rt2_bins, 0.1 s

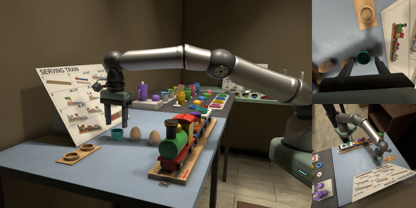R 742 -118 65, 0 0 -100, 78 -63 0, 65. Camera 742 759 318, -16 -97 -20, -99 16 1

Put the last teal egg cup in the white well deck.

0 127 128 121 130 128 126 105
